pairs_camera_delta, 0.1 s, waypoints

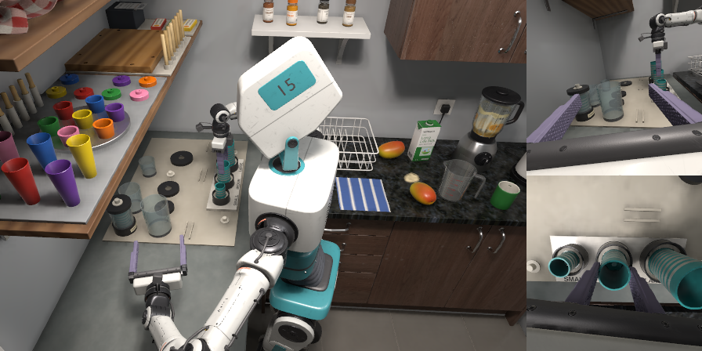R -169 -38 1591, -2 76 65, 16 -63 76, 54. L -325 211 1176, -19 -63 75, 98 -11 15, 128. Base. Camera 1105, 1 -77 -64

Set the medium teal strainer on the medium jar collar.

R: position x=+0 y=+1 z=+1 rotation rx=-0.2 ry=+0.6 rz=+0.0 grip=+9 | L: position x=+0 y=+0 z=+0 | base forward=+0 left=+0 turn_left=+0.0
